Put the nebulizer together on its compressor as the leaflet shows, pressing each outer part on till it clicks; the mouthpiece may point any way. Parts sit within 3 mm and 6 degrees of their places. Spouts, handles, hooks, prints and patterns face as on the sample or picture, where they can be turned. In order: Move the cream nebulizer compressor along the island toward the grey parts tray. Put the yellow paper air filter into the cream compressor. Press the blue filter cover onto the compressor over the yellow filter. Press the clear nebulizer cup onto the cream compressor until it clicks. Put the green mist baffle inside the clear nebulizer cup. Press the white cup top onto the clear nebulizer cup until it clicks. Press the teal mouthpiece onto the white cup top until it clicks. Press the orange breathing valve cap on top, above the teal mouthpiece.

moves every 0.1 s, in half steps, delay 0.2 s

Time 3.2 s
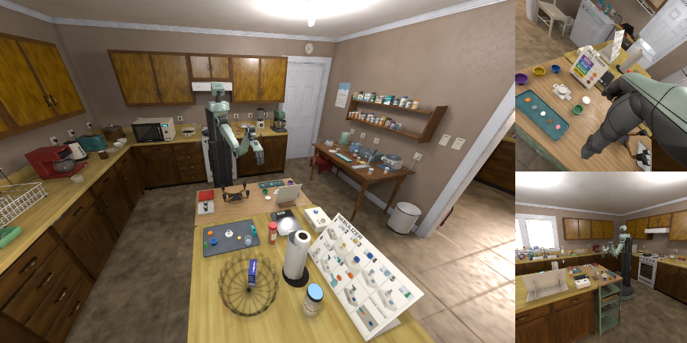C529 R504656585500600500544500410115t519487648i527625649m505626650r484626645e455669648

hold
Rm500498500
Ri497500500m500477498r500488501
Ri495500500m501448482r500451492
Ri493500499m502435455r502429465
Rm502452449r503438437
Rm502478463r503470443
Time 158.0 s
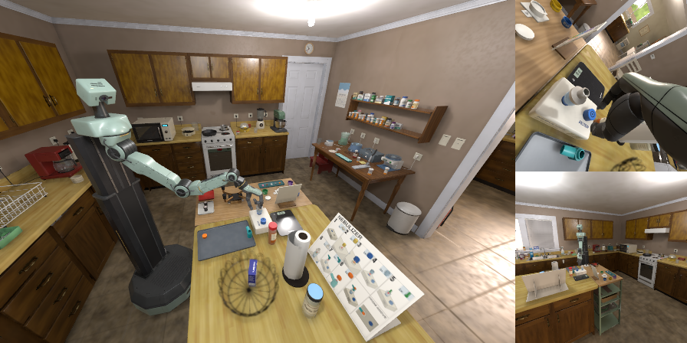C529 R501685461508595468599496515021t519528648i520584650m508552589r487549580e386657475

R480526448496534501500
R480528448497534499500
R481532447497534499500
R483544453496532501500
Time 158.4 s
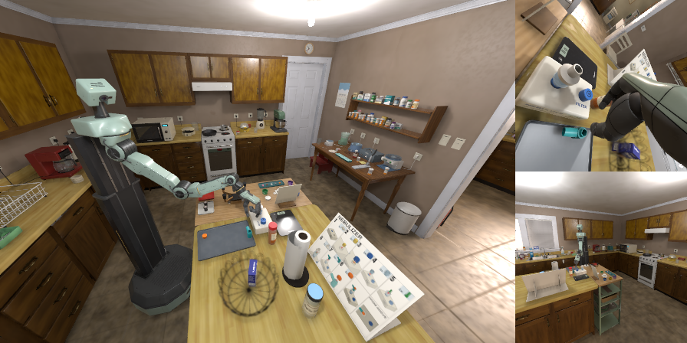C529 R496691450499594466599497488021t519528648i520584650m508552589r487549580e384660474

R486552462496526501500
R492546480498514501500
R496534495
R501518502
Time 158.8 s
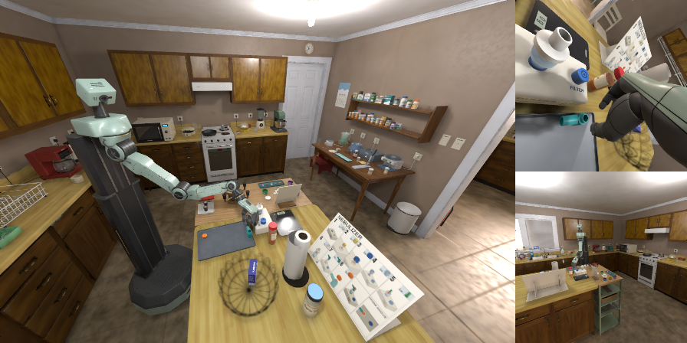C529 R492701440491593465594497467021t519528648i520584650m508552589r487549580e383661473

R499508503
hold
R500500500
hold
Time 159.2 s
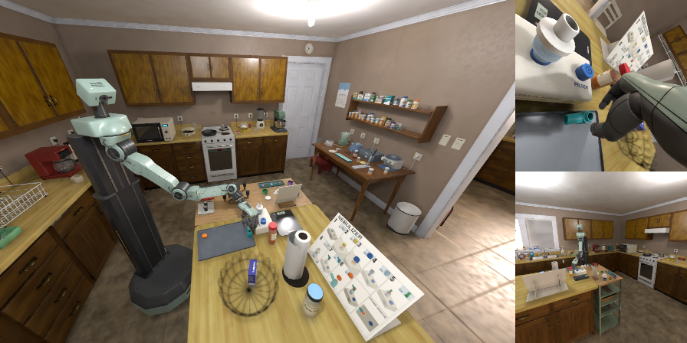C529 R491704440491593465594497466021t519528648i520584650m508552589r487549580e382662473

hold
R500506500
R500514500
R502524499
R502530499t500501500
R500526500t500505500i500496500
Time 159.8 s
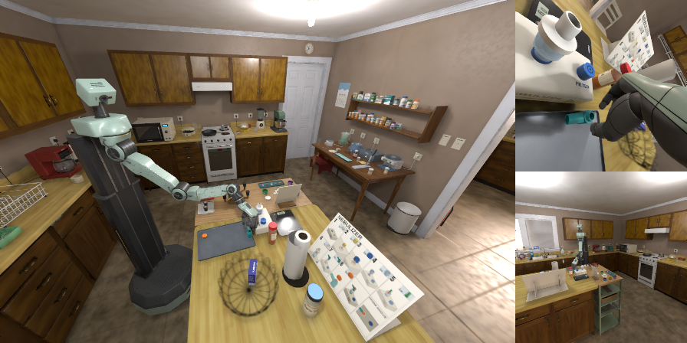C529 R492706440491593465594497467021t519528648i520584650m508552589r487549580e382662473

R498516501
R498508501
R500502500t500504500i500496500
Ri500496500
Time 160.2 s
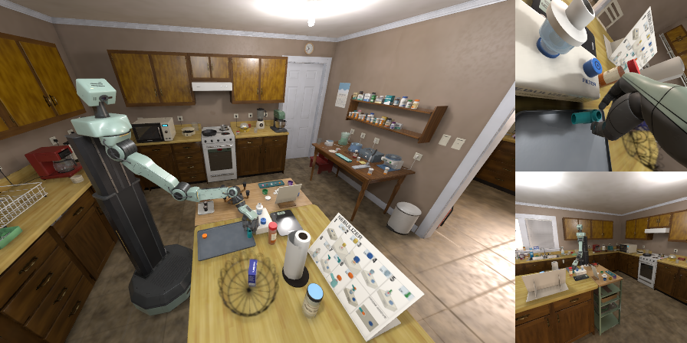C529 R492711440491593465594497466016t519532648i520582650m508552589r487549580e381662473

Rt500503500i500496500
Rt500503500i500496500
Rt500504500i500496500
Ri500495500
